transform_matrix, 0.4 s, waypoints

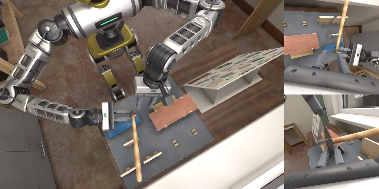R 465 -99 193, 35 89 -31, 93 -37 0, 17. L 479 -35 292, 18 -39 -90, -36 -88 31, 36. Base. Camera 621 -86 806, -33 11 -94, 47 88 -6
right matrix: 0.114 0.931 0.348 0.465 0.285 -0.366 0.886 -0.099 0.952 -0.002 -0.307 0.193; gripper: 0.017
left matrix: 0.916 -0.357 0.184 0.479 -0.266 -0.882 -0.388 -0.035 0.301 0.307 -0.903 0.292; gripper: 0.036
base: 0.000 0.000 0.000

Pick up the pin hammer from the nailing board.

right matrix: 0.111 0.931 0.349 0.465 0.284 -0.366 0.886 -0.099 0.952 0.000 -0.305 0.194; gripper: 0.000
left matrix: 0.915 -0.358 0.184 0.484 -0.267 -0.882 -0.388 -0.075 0.301 0.306 -0.903 0.271
